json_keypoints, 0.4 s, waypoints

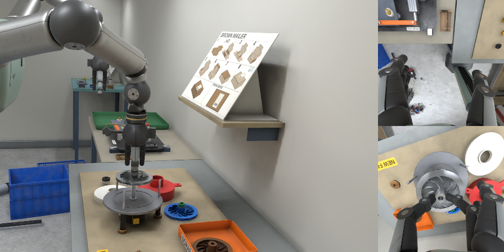R 495 -236 173, 1 -1 -100, 10 99 0, 17, tips 0 -19 144, 23 78 145, 0 16 146, -23 78 145. L 398 392 312, 0 0 -100, 0 -100 0, 126, tips 0 76 145, 23 -74 147, 0 -74 147, -23 -74 147. Base. Camera 372 -1280 572, 25 94 -23, 97 -24 8
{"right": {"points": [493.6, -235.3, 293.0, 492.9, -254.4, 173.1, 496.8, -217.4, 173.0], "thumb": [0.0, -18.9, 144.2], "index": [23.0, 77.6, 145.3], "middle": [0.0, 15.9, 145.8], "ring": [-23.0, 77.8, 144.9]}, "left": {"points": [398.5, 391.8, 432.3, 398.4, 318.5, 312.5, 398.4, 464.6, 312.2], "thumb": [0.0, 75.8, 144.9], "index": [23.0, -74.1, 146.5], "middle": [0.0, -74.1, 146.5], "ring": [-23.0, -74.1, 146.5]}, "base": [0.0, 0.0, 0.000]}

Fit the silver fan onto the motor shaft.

{"right": {"points": [493.7, -235.7, 263.3, 493.7, -248.0, 143.4, 496.1, -224.9, 143.2], "thumb": [0.0, -1.7, 137.2], "index": [23.0, 78.2, 144.7], "middle": [0.0, -10.3, 133.6], "ring": [-23.0, 77.4, 145.0]}, "left": {"points": [398.5, 392.5, 432.0, 398.5, 319.2, 312.2, 398.4, 465.3, 311.9]}, "base": [0.0, 0.1, 0.000]}
